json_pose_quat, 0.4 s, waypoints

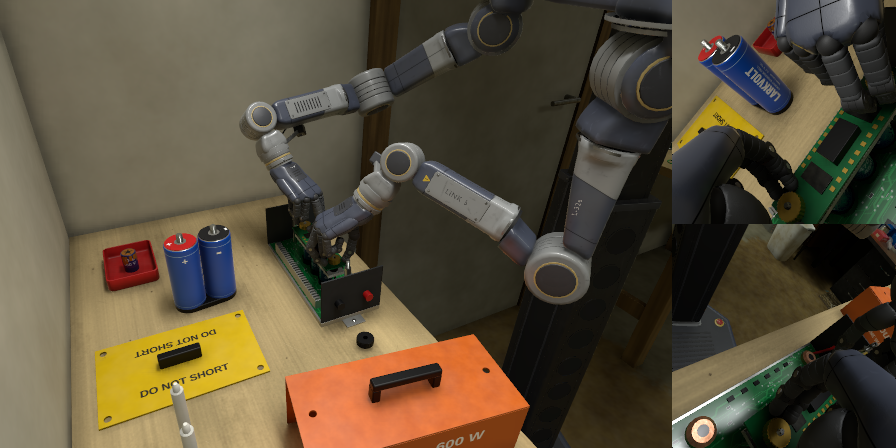R 481 -133 95, 0 -1 -100, -70 72 -1, 26, tips 14 26 124, 24 66 125, 7 67 125, -10 41 61, -22 39 55. L 438 5 95, -1 0 -100, -99 10 1, 26, tips 15 -26 124, 24 -67 125, 6 -68 125, -10 -41 64, -22 -40 58. Base. Camera 566 731 611, -15 -84 -51, -99 16 3
{"right": {"position": [0.481, -0.133, 0.095], "rotation": [0.001, -0.377, 0.926, -0.003], "gripper": 0.026, "thumb": [0.014, 0.026, 0.124], "index": [0.024, 0.066, 0.125], "middle": [0.007, 0.067, 0.125], "ring": [-0.010, 0.041, 0.061], "little": [-0.022, 0.039, 0.055]}, "left": {"position": [0.438, 0.005, 0.095], "rotation": [0.005, 0.670, -0.742, -0.002], "gripper": 0.026, "thumb": [0.015, -0.026, 0.124], "index": [0.024, -0.067, 0.125], "middle": [0.006, -0.068, 0.125], "ring": [-0.010, -0.041, 0.064], "little": [-0.022, -0.040, 0.058]}, "base": [0.000, 0.000, 0.000]}

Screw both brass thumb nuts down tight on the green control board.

{"right": {"position": [0.482, -0.132, 0.095], "rotation": [0.000, -0.644, 0.765, -0.001], "gripper": 0.027, "thumb": [0.015, 0.026, 0.124], "index": [0.024, 0.067, 0.125], "middle": [0.006, 0.067, 0.125], "ring": [-0.010, 0.040, 0.065], "little": [-0.021, 0.039, 0.058]}, "left": {"rotation": [0.001, 0.867, -0.499, 0.000], "thumb": [0.016, -0.026, 0.125], "index": [0.024, -0.066, 0.125], "middle": [0.006, -0.067, 0.125], "ring": [-0.010, -0.041, 0.066], "little": [-0.021, -0.040, 0.059]}}
